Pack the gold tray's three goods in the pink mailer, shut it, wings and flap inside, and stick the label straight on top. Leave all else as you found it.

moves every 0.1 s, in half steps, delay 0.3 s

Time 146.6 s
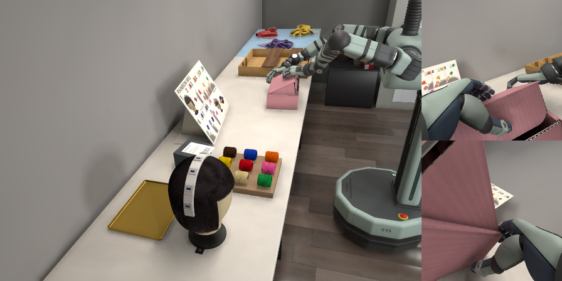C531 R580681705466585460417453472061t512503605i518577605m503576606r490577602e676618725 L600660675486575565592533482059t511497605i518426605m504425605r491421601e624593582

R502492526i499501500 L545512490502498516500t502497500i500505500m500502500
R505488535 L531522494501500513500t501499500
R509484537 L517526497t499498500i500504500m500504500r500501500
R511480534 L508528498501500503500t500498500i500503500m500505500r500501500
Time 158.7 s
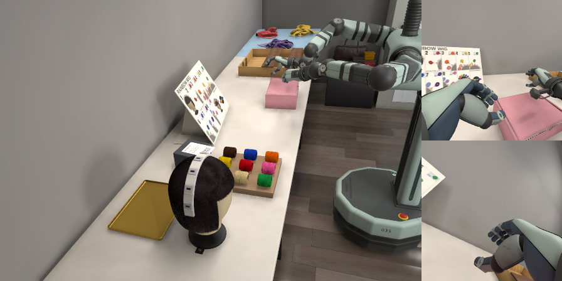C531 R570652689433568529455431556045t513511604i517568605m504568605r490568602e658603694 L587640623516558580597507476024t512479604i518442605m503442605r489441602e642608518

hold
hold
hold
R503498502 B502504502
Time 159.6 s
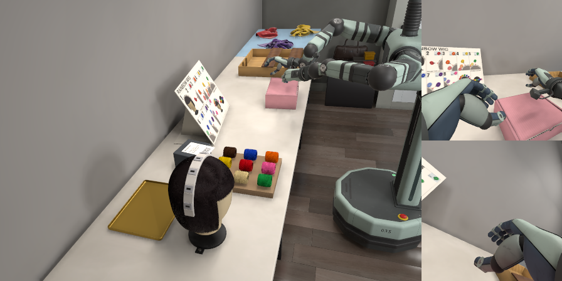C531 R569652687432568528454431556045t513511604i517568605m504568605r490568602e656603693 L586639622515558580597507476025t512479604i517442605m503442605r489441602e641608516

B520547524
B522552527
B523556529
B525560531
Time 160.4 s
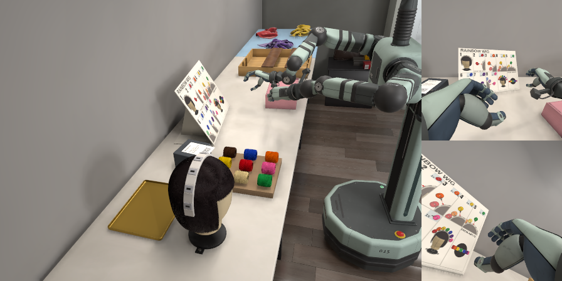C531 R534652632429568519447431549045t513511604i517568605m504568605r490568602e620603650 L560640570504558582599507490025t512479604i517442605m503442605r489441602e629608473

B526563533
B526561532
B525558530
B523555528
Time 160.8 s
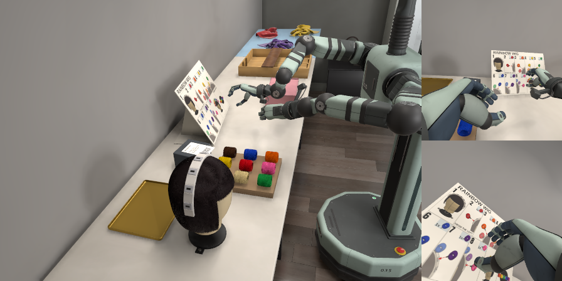C531 R513652589428568512442431543045t513511604i517568605m504568605r490568602e598603616 L545640529496558582600507500025t512479604i517442605m503442605r489441602e624608441

B520549526
B518543523
B516536519
B513530515
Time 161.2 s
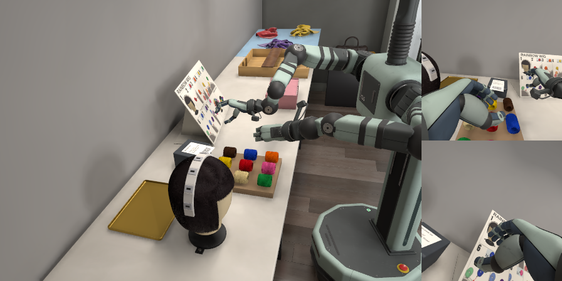C531 R498652548427568505438431538045t513511604i517568605m504568605r490568602e580603583 L536640492488558581599507509025t512479604i517442605m503442605r489441602e623608411

B510522512
B506514508
B503507504
hold
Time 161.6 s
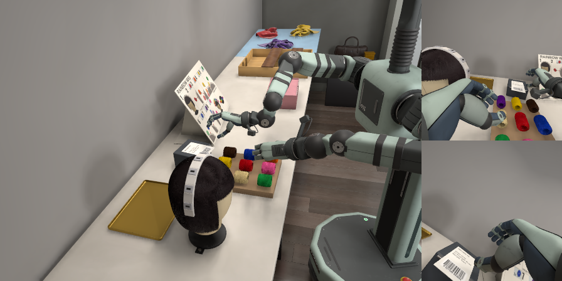C531 R490652520427568500436431534045t513511604i517568605m504568605r490568602e569603559 L532640466483558580599507516025t512479604i517442605m503442605r489441602e623607390

hold
hold
hold
hold
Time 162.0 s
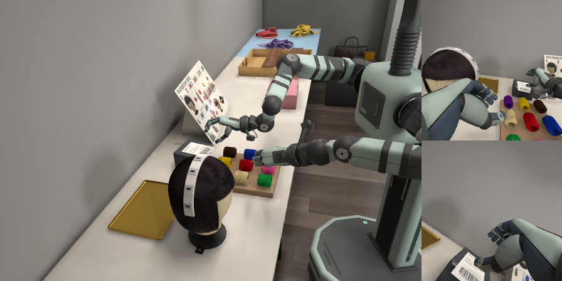C531 R490652515427568499436431533045t513511604i517568605m504568605r490568602e568603556 L532640461482558580598507517025t512479604i517442605m503442605r489441602e624607387

hold
hold
R497530512497502493500t500501500i500499500m500499500r500499500
R489562519493502488500
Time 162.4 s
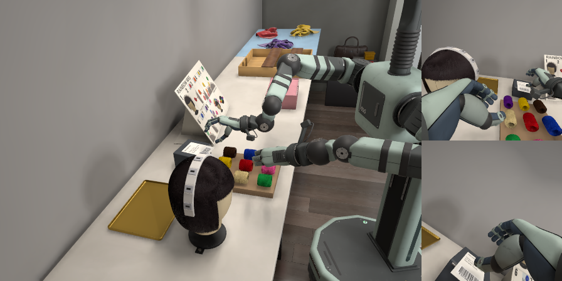C531 R490652515427568499436431533045t513511604i517568605m504568605r490568602e568603556 L532640461482558580598507517025t512479604i517442605m503442605r489441602e624608388

R487570520493502488500t500504500i500497501m500498500
R490562515494502491500t500501500i500499500m500499500
R496550509496500495500
R498540506r500499500
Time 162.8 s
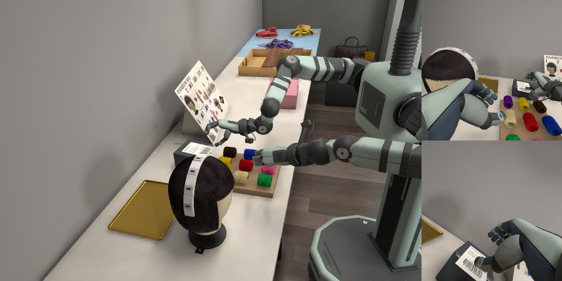C531 R488659517430571499433434535043t513511604i517567605m504567605r490568602e568605556 L532640461482558580598507517025t512479604i517442605m503442605r489441602e624608388

R493524507
R485510512t500501500m500499500r500499500
R478502514i500499500
R481498514m500498500r500499500
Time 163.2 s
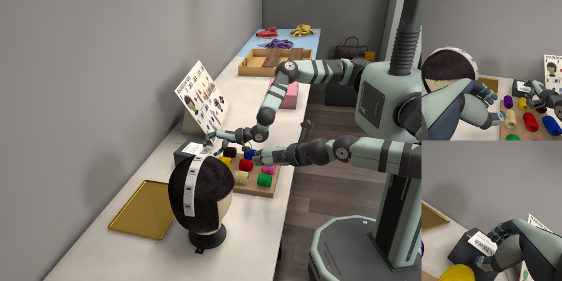C531 R487671519433574497431438537041t513513604i517566605m504566605r490567602e567611556 L532640461482558580598507517025t512479604i517442605m503442605r489441602e624608388

Rt500502500m500499500r500497500
R501496503t500506499i500497500m500498499r500495500
R504494501t500503500m500497500r500498500
R506494499t500504500i500496500m500495500r500496500
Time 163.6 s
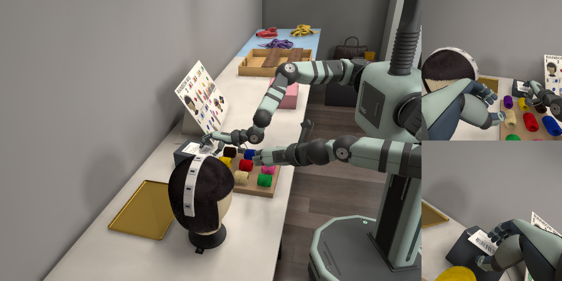C531 R482672521433574497431438537040t513513604i517566605m504565605r490567602e567611556 L532640461482558580598507517025t512479604i517442605m503442605r489441602e624608388

R507494500t500503500i500496500r500496500
R507494500t500504500i500496500m500495500r500495500
R504494501t500504500i500496500m500496500r500496500
R504494501i500496500m500495500r500496500
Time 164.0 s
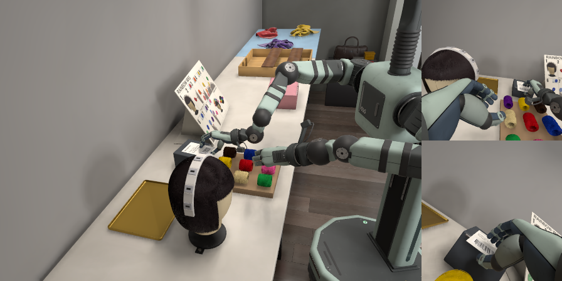C531 R482672521433574497431438537033t513517604i517563605m504562605r490563602e567611556 L532640461482558580598507517025t512479604i517442605m503442605r489441602e624608388

R504494501t500503500i500496500r500496500
R506494502t500504500i500496500m500496500r500496500
R506494502i500496500m500496500r500496500
R506494502t499504500i500496500
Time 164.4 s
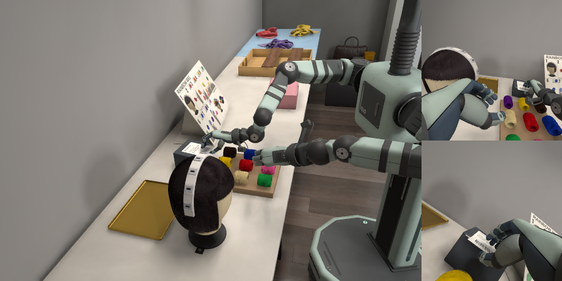C531 R483671520433574497431438537022t513522604i517557605m504556605r490556602e567610556 L532640461482558580598507517025t512479604i517442605m503442605r489441602e624608388

R504496501t500502500i500499500m500499500
Rt500507498i500497499m500498499
Rt500501500i500498500m500498500r500498500
R503498502i501500500m500499500
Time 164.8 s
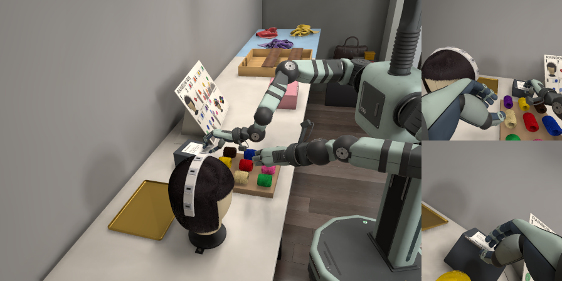C531 R484670520433574497431438537015t513525604i517553605m504552605r490552602e567610556 L532640461482558580598507517025t512479604i517442605m503442605r489441602e624608388

Rt500503500i500499500m500499500
R503496502t500501500i500499500
Rt500502500
Rt500506498i500496499m500497499
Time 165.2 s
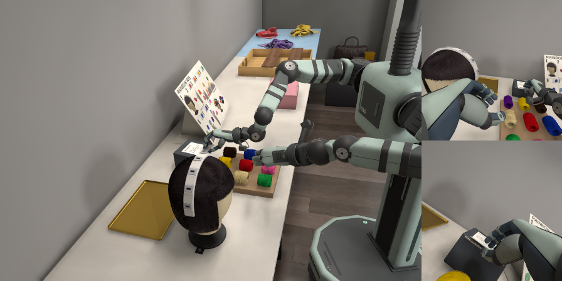C531 R484670520433574497431438537010t513528604i517551605m504550605r490551602e567610556 L532640461482558580598507517025t512479604i517442605m503442605r489441602e624608388

Rt500501500i500499500m500498500r500498500
Ri500501500m500501500
R504498501t500502500i500499500m499500500
Rt501509497i500495499m500498499
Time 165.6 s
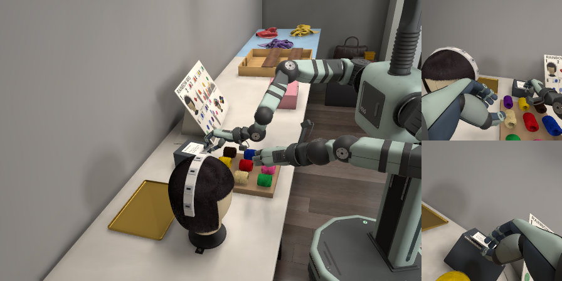C531 R484669520433574497431438537006t513531604i518549605m504549605r490550602e567609556 L532640461482558580598507517025t512479604i517442605m503442605r489441602e624608388

Rt501511496i500493498m500496499
Rt500497501i500501501m500501501
Rt500498501m500500501
Rt500503499i500499499m500499499r500499499
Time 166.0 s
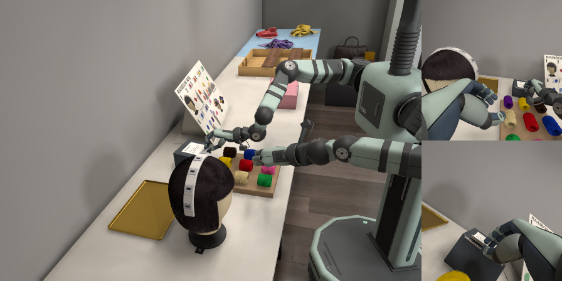C531 R485669520433574497431438537000t513535603i518547604m503548605r490549602e567609556 L532640461482558580598507517025t512479604i517442605m503442605r489441602e624608388

Rt501509497i500495498m500497498r500498499
Rt500503499i500498499m500499499r500499500
Rt500503499
Rt500505498i499498499m500498499
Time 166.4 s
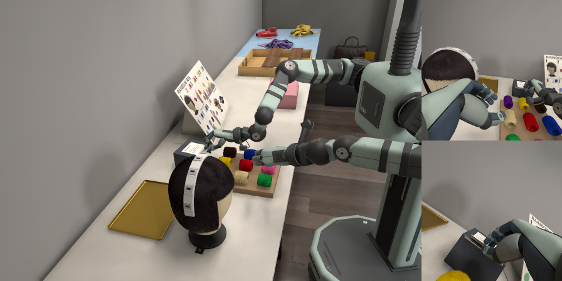C531 R485669520433574497431438537002t513533603i518547605m503548605r490548602e567609556 L532640461482558580598507517025t512479604i517442605m503442605r489441602e624608388

R503498502r500498499
Rt501506498
Ri500497499
Rt501507497m500497499
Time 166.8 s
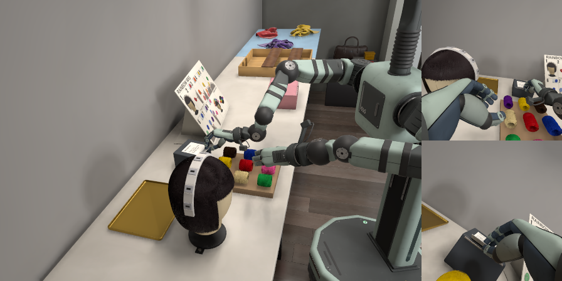C531 R485669520433574497431438537000t513535603i518546604m503548605r490549602e567609556 L532640461482558580598507517025t512479604i517442605m503442605r489441602e624608388

Rt501508497i500496499
hold
Rt501508497
R503494502m501496499
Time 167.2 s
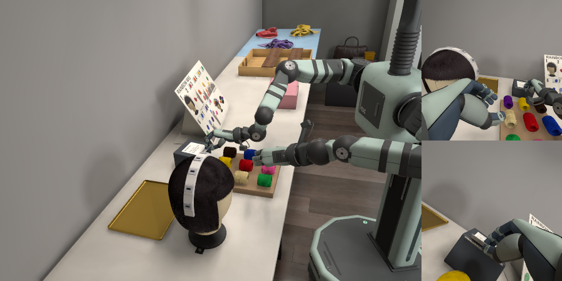C531 R485669520433574497431438537000t513536603i517546604m503548605r490548602e567609556 L532640461482558580598507517025t512479604i517442605m503442605r489441602e624608388

R499472504503500507500i500495498
R496446507507500512500
R493428507507500512500t501508497
R493416507505500511500
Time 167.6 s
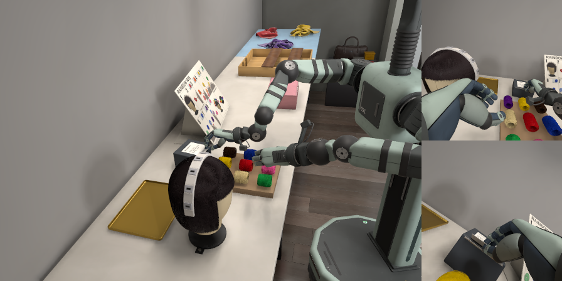C531 R484668520432574497431438537000t513536603i517546604m503548605r490548602e567608556 L531640461482558580598507517025t512479604i517442605m503442605r489441602e624608388

R493406507
R494402508501498503500t500507497
R506410509500488500500i500494498
R521422509500476500500e524434557
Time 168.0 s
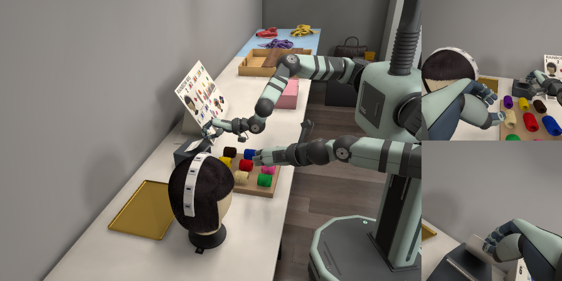C531 R482655521427568500436431534000t513537602i517545604m504547605r490547601e568602557 L532640461482558580598507517025t512479604i517442605m503442605r489441602e624608387

R532448507499470497500e529442568
R537474506499466497500
R537492503499464497500
R537498503499464497500
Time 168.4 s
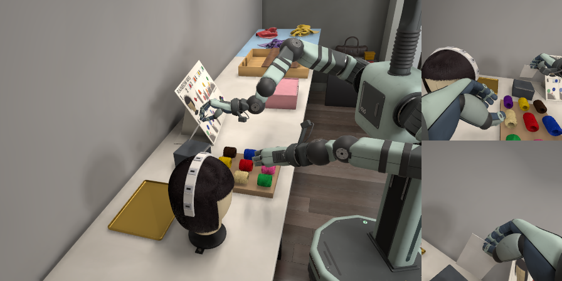C531 R484634522427568492433431526000t513537602i518545604m504547605r490547601e575585569 L532640461482558580598507517025t512479604i517442605m503442605r489441602e624608388

R538500504499464497500
R539500502498464499500
R539500502498462499500
R538500501499462497500
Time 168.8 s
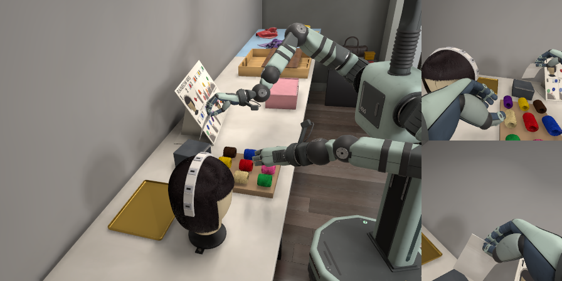C531 R491633522432569475427432510000t513537602i518545604m504547605r490547601e580579578 L532640462482558580598507517025t512479604i517442605m503442605r489441602e624608388

R538498501499464497500
R535498502500466500500
R522498500499478502500
hold
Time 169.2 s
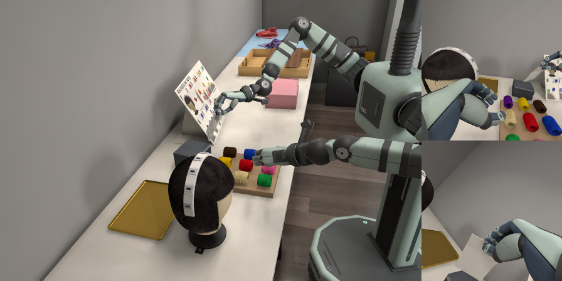C531 R500633521444570456426433488000t513537602i518545604m504547605r490547601e586577589 L532640462482558580598507517025t512479604i517442605m503442605r489441602e624608388

R502500501
hold
hold
B498495495
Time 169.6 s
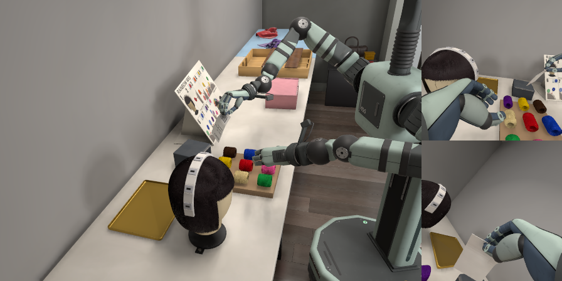C531 R504633521450570449429433478000t513537602i518545604m504547605r490547601e587578592 L532640462482558580598507517025t512479604i517442605m503442605r489441602e624608388

B494486486
B490475475
B486465465
B482457457
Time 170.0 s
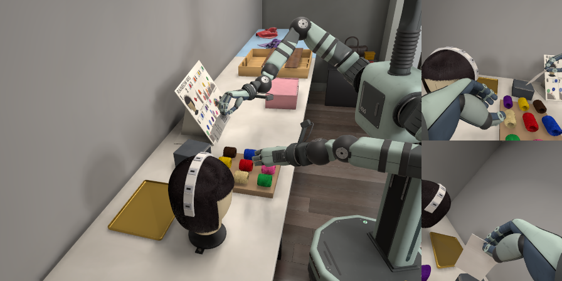C531 R504633523449570450429433479000t513537602i518545604m504547605r490547601e589578596 L531640463483557580599507516025t512479604i517442605m503442605r489441602e622608391

B479451450
B476445444
B474441440
B473439437
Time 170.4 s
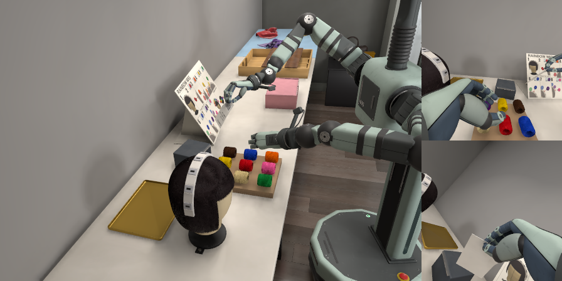C531 R512633558444570456427433488000t513537602i518545604m504547605r490547601e607578623 L533640496492558581600507505025t512479604i517442605m503442605r489441602e614607415

B473439436
B474440438
B475443442
B477447446
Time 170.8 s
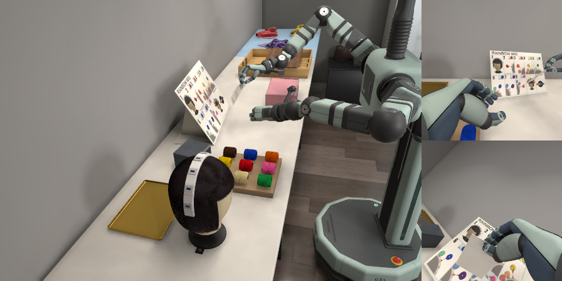C531 R533633610437570467426433501000t513537602i518545604m504547605r490547601e639578658 L542640546507558581599507486025t512479604i517442605m503442605r489441602e607608452

B480453452
Rt501507498 B483461460
B487469469
B492479479
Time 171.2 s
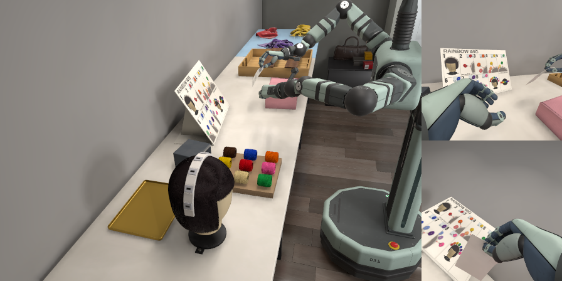C531 R558633651432570476427433513000t513537602i518545604m504547605r490547601e664578678 L557640586519558579596507471025t512479604i517442605m503442605r489441602e607608478

Ri499493497 B496489489
hold
hold
hold
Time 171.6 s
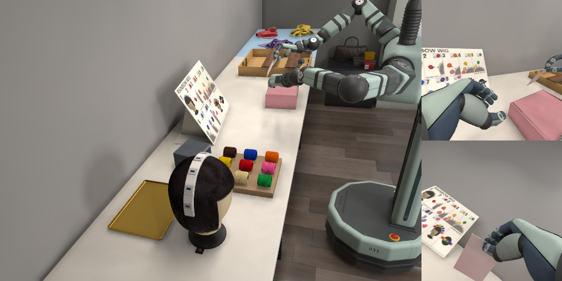C531 R578633675430569483429433520000t513537603i518545604m504547605r490547601e685578691 L570639610527558577592507462025t512479604i517442605m503442605r489441602e609608498

hold
hold
hold
hold
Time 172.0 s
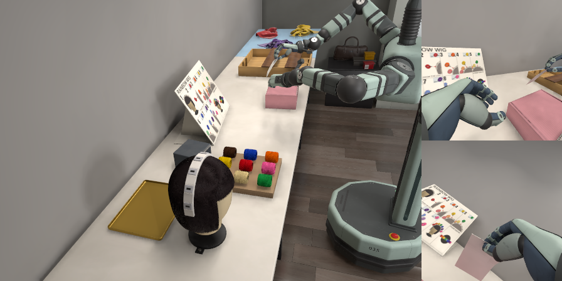C531 R578633675430570484428433520000t513537603i518545604m504547605r490547601e686578692 L570640611528558577592507462025t512479604i517442605m503442605r489441602e609608499

hold
R521536490492506502500 L517506540499498504500t500502500i500498500m500498500r500498500
R540572483485512504500 L532512579499498509500
R537580488488510504500 L534516585499498509500t500505500i500495500m500495500r500495500
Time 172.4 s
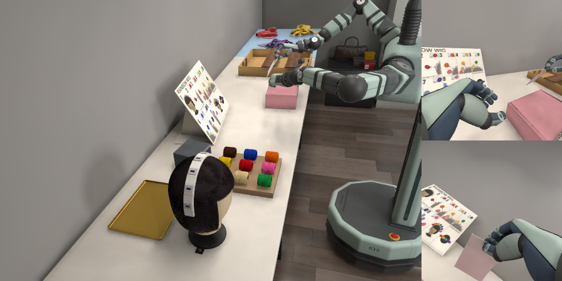C531 R578633676430570484428433520000t513537603i518545604m504547605r490547601e687578692 L570640611528558577592507462025t512479604i517442605m503442605r489441602e609608499

R525564495493506503500 L528512569t500505500i500495500m500495500r500495500
R527546492 L522508551499498504500
R535534487 L518504538501498506500
R535534487t501510496i500495499m500497499 L517502533
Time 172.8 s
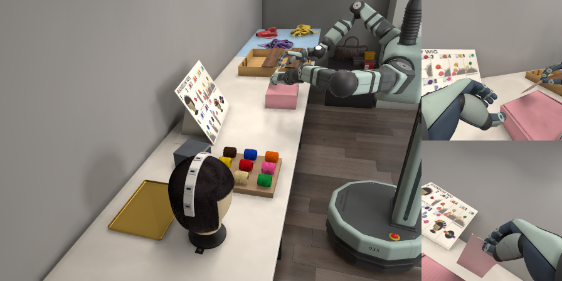C531 R584646673428567483431433529000t513537603i518545604m504547605r490547601e683587696 L576643625524559577592511463032t512482604i517438606m503438605r489438602e602605512

R533538491 L515504532501498503500
R527544492i499495498 L513506531499498504500
R521542494t501510496i499493497m500496498 L513504528
R512526496 L508502517
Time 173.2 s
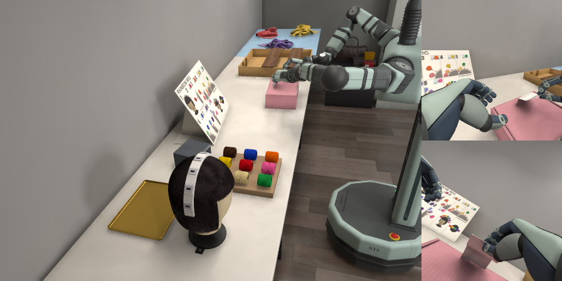C531 R591655671427567483432433530000t513536603i518545605m504546605r490547601e682593699 L579644634521560577592514464037t512485604i517436605m503436605r489435602e599604519

hold
hold
hold
hold
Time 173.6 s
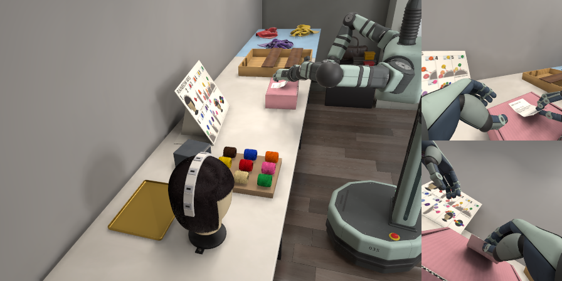C531 R594662670427567483432433530000t513537603i517545605m504546605r490547601e681598700 L581645639520560577592515465037t512485604i517436605m503436605r489435602e598603524

hold
L501498498
R501498498
hold
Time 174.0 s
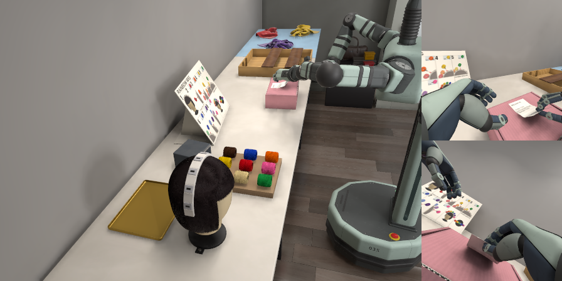C531 R594662670427567483432433530000t513537603i517545605m504546605r490547601e681599700 L581645639520560577592515465037t512485604i517436605m503436605r489435602e598603524

hold
R501500498
hold
R503498499500498500500 L497506522500504507500t500501500e492510523
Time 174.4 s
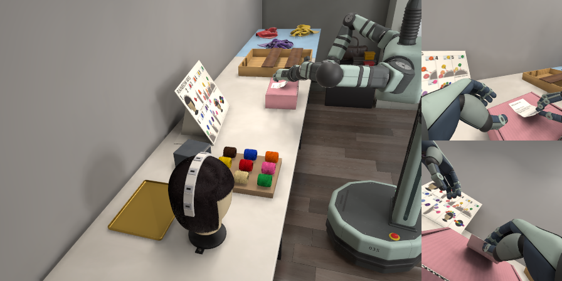C531 R594662670427567483432433530000t513537603i517545605m504546605r490547601e681599700 L581645639520560577592515465037t512485604i517436605m503436605r489435602e598603523

L488520562499510516500e481522564
R501500503500496500500 L481532593497514522500i500499500m500499500r500499500
R502502504 L480536602498516525500
R505500503500496500500 L483536601499516526500t500501500i500499500m500499500
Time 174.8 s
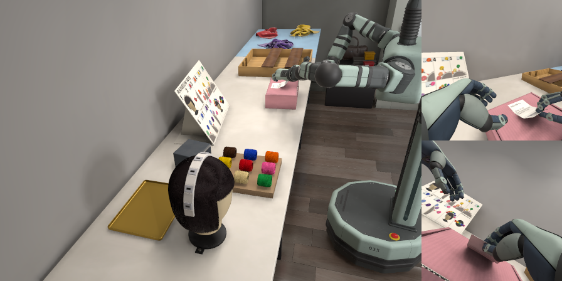C531 R594661670428567483432433529000t513537603i517545605m504546605r490547601e681599700 L580646642519561577591518463038t512486604i517436605m503436605r489435602e597604525

R504498501m500498499 L481534600499516526500m500499500
R503498499500498500500 L485538591500514522500
R501498498500498500500 L493548575502508516500
R501498498 L500552550501504510500
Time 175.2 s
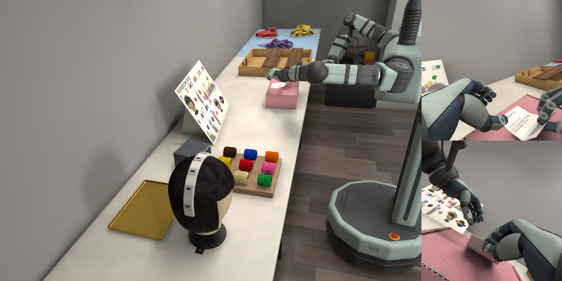C531 R594662671428567481431433528000t513537603i517545605m504546604r490547601e681598700 L575654664517565574581533452039t512486604i517435605m503435605r489434602e594609546

L503550521
L502534501
L502522494
Lt496505501
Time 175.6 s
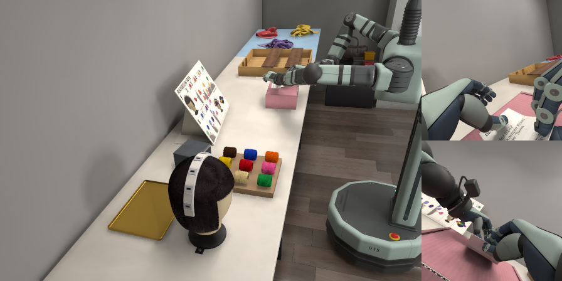C531 R594662671428567480430433527000t513537603i517545605m504546605r490547601e682598700 L574664679515567573574541447040t512487604i517435605m503434605r489434602e596617564

Lt494507501
Lt493508501
Rt501505499i500496499m500498500 Lt492509501
R498498499t499500500i500499500m500500501 Lt491510501
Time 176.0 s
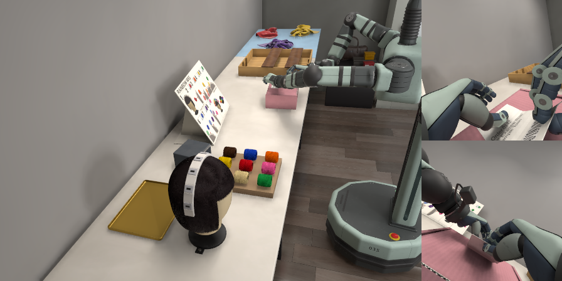C531 R594661671428567480431433527000t513537603i517545605m504546605r490547601e682598700 L574666679515566574574542448035t517482604i517435605m503434605r489434602e596620565

R497496501t500499500i500501500m500501500r500501500 Lt490511501
R496494502 Lt489511500
R496494502t500501499i500499499m500500499r500499500 Lt489512500
R496496502i500499500r500499500 Lt488513499
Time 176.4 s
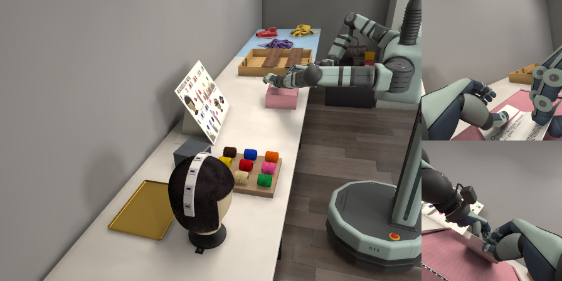C531 R594661671428567480431433527000t512535604i518546605m504546605r490547601e682598700 L574666679515566574575542448036t517483604i517435605m503434605r489434602e596620565

R496496502t500497500i500503500m500503500r500503500
R497496501t500492500i500508500m500507500r500508500 Lt487514499
R501500498t499494500i500504500m500504500r500505500 Lt487514499
R509506497t499491500i500505500m500505500r500506501 Lt486515499
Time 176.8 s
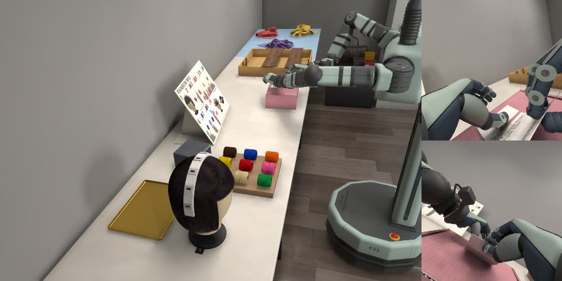C531 R593660671428567480431433527000t513535603i518546605m504547604r490546601e682597700 L574665679515566574575542448037t516484604i517435605m503434605r489434602e596620565

R515510496t500493501r500503501
R517510497t500490501i500505501m500505501r500505501 Lt486516498
R519508493t501492501r500504500 Lt486516498
R522506493t501493500i500504500 Lt485516498
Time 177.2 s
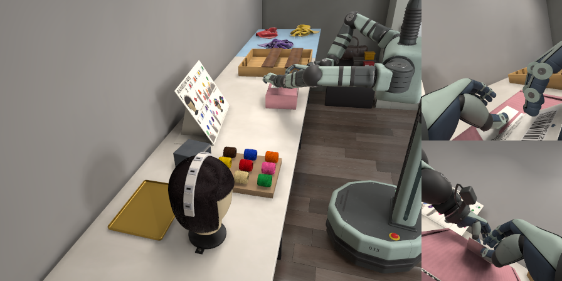C531 R594661671428567480430433527013t512527603i518552605m504553604r490554602e682597700 L574665679515565574575542448038t515484604i517435605m503434605r489434602e596620565

R527504492t502494500m500502500r500502500
R530502491t501500500 Lt485514498
R532500488t500503500i500501500
R537496488 Lt485514497
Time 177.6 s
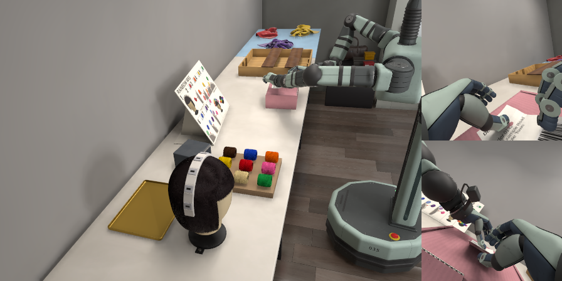C531 R598663670428567480431433527026t512518604i518557605m504557605r490558602e683600701 L574665679515565574575542448041t514487604i517435605m503434605r489434602e596620565

R530494491
hold
Rt500501500 Lt485513498
hold
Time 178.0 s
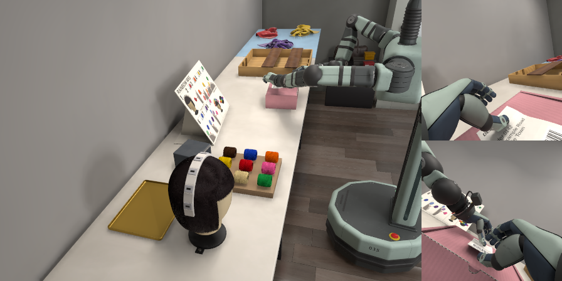C531 R606662668428567480431433527026t513520604i518558605m503558605r490559602e687601704 L574665679515565574575542448041t513487604i517435605m503434605r489434602e596620565

Lt486512498
Lt485511497
Lt485511497
R499502497
Lt486510498
